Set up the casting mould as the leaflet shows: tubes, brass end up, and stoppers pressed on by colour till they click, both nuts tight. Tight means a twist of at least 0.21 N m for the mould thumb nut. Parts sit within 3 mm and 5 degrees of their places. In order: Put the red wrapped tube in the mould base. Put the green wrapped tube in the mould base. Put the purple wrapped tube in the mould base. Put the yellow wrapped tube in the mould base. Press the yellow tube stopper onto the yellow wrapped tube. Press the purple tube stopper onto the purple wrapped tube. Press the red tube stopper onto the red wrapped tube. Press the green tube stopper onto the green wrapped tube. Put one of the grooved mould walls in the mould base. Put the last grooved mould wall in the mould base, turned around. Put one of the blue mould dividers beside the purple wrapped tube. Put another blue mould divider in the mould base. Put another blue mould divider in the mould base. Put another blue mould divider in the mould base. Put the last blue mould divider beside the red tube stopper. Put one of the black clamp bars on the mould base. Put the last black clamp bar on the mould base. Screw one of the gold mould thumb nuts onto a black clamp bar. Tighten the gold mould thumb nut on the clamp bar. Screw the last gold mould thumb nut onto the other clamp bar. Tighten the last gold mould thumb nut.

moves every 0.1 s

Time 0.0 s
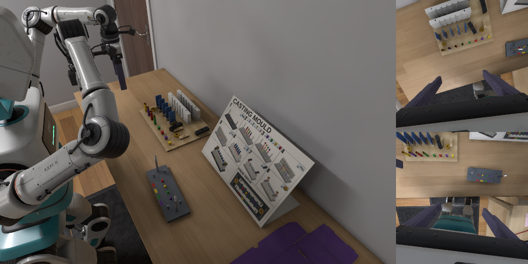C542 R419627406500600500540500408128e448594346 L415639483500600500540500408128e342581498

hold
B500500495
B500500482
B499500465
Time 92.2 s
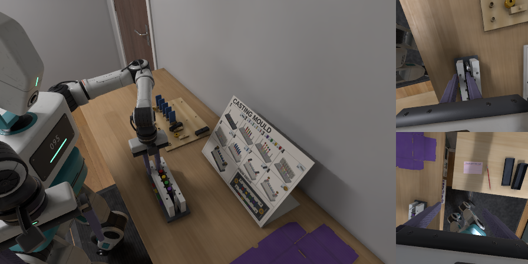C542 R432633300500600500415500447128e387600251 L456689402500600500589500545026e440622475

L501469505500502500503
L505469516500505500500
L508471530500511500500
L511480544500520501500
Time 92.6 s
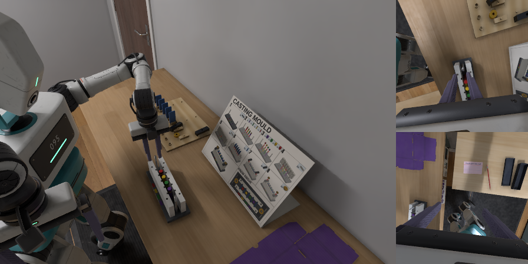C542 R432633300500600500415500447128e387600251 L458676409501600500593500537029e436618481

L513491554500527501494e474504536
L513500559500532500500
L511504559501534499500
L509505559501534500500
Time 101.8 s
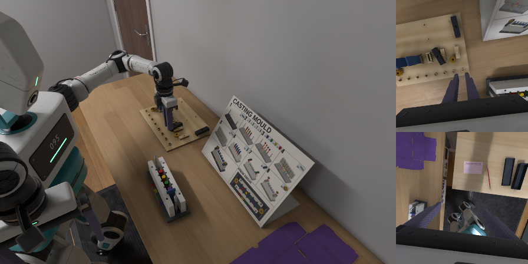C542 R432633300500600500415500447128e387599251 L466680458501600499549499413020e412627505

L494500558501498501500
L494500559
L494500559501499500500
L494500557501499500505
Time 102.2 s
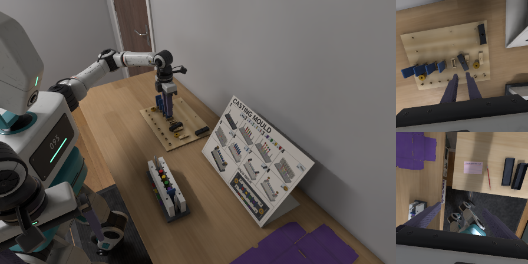C542 R432633300500600500415500447128e387599251 L463680484500600499551499414025e397629512

L495501555501499500497
L496504544
L497508527
L499508513
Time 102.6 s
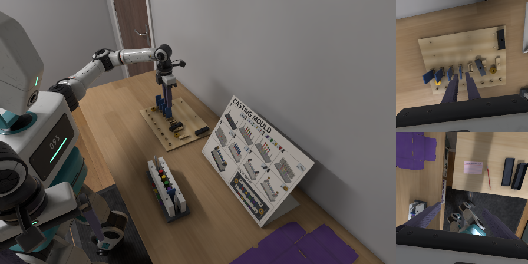C542 R432633300500600500415500447128e387599251 L461682500500600499551499414022e389630514

L500504504
L500501501
hold
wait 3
L499505499
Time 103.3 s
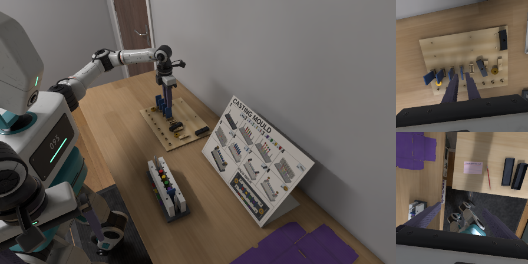C542 R432633300500600500415500447128e387599251 L461683501500600500551500414022e389630515

L498511499
L499513499
L500512500500500500478
L500507500
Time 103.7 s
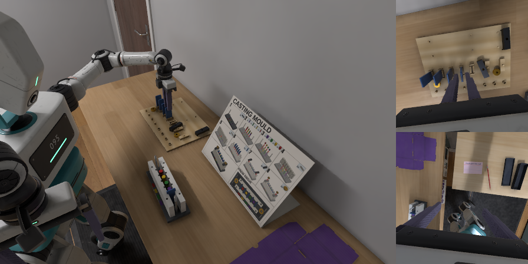C542 R432633300500600500415500447128e387599251 L461688501500600500551500414022e388631515

L500502500
hold
L500500500
hold
L500499500
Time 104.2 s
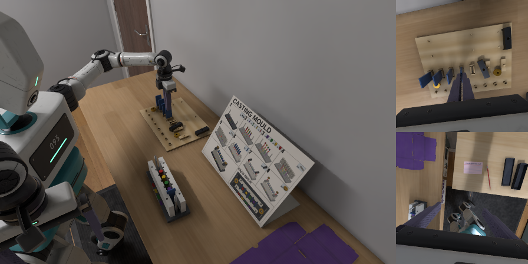C542 R432633300500600500415500447128e387599251 L461688501500600500551500414005e388631515

L500493500
L500485498
L501479491
L502476481
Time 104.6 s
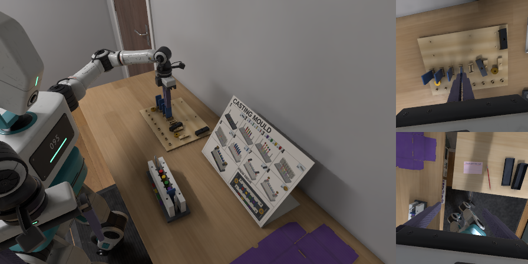C542 R432633300500600500415500447128e387599251 L461682499500600500551500414005e389630515

L503479465e515493495
L504484451e521491493
L505488444500501500500
L505491443
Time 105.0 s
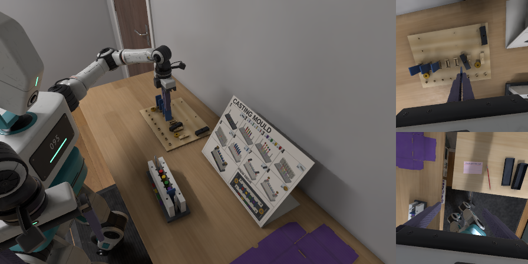C542 R432633300500600500415500447128e387600251 L463675479501600501551500414005e398627512

L505492442499501500500
L505492442499501500500
L505492442499501500500
L505492442499502500500e534487476
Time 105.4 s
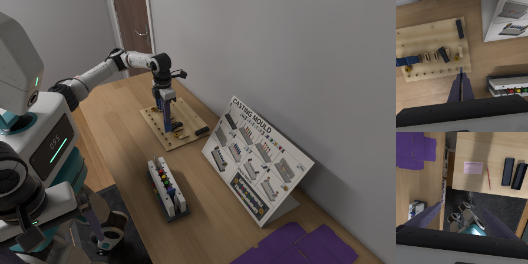C542 R432633300500600500415500447128e387599251 L465671457500600501550500413005e413624504

L505492443
L506491443499501500500
L506492443
L505492442499501500500
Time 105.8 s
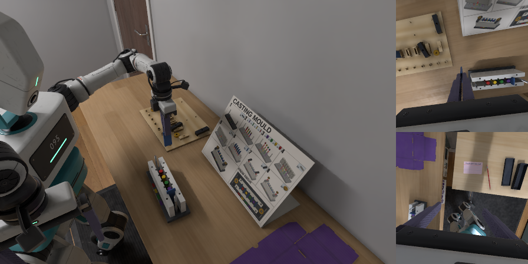C542 R432633300500600500415500447128e387599251 L468667428500600500548500412005e429619490

L505491442
L505491443500501499500e525487455
L505492443500502499500e521487453
L505493443e517490453
